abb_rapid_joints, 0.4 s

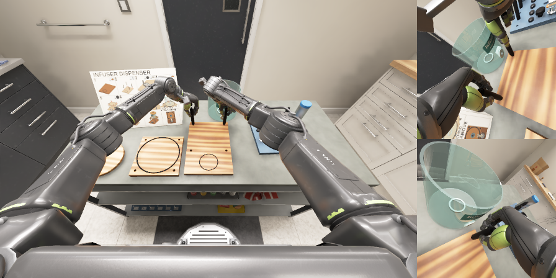R joints 75 -1 -75 41 33 -90 94, 662 -89 106, 0 2 -100, 60 -80 -2, 9, tips 16 33 124, 24 57 125, 6 57 125, -10 43 56, -22 42 51. L joints 71 18 -66 53 74 -57 -17, 662 87 107, 0 2 -100, -71 71 1, 10, tips 15 -32 124, 24 -57 125, 7 -57 125, -10 -43 56, -22 -42 51. Torso joints 459. Base. Head 0 52. Camera 102 1 601, 62 0 -79, 0 -100 0
T_ROB_R: MoveAbsJ [75.2,-0.9,-75.1,41.2,32.8,-90.2,93.9], vmax, fine, tool0;
T_ROB_R: g_MoveTo 9.4;
T_ROB_R: Set_thumb [16.2,32.6,124.2];
T_ROB_R: Set_index [24.3,56.6,125.0];
T_ROB_R: Set_middle [5.9,57.5,125.2];
T_ROB_R: Set_ring [-10.2,42.7,55.9];
T_ROB_R: Set_little [-22.1,42.1,50.8];
T_ROB_L: MoveAbsJ [70.8,18.1,-66.3,53.0,74.2,-57.0,-17.3], vmax, fine, tool0;
T_ROB_L: g_MoveTo 10.1;
T_ROB_L: Set_thumb [15.5,-32.1,124.0];
T_ROB_L: Set_index [23.9,-57.0,125.3];
T_ROB_L: Set_middle [6.6,-57.5,124.9];
T_ROB_L: Set_ring [-10.3,-42.8,55.8];
T_ROB_L: Set_little [-22.0,-41.6,51.2];
Set_torso [458.7];
Set_base [0.0,0.0,0.0];
Set_head [0.0,51.5];

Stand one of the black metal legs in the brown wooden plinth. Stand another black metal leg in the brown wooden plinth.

T_ROB_R: MoveAbsJ [75.1,-1.1,-78.3,40.1,35.1,-88.2,95.1], vmax, fine, tool0;
T_ROB_R: g_MoveTo 0.0;
T_ROB_R: Set_thumb [15.9,43.5,121.1];
T_ROB_R: Set_index [22.9,51.8,123.2];
T_ROB_R: Set_middle [5.9,51.6,122.2];
T_ROB_R: Set_ring [-10.6,42.2,55.8];
T_ROB_R: Set_little [-21.7,42.1,50.7];
T_ROB_L: MoveAbsJ [69.6,17.7,-66.3,52.2,73.9,-55.9,-18.1], vmax, fine, tool0;
T_ROB_L: g_MoveTo 0.0;
T_ROB_L: Set_thumb [16.3,-42.9,121.1];
T_ROB_L: Set_index [22.6,-51.3,123.4];
T_ROB_L: Set_middle [6.2,-51.8,122.2];
T_ROB_L: Set_ring [-10.6,-42.4,56.1];
T_ROB_L: Set_little [-21.6,-41.5,51.2];
Set_torso [457.9];
Set_base [0.0,-0.2,0.0];
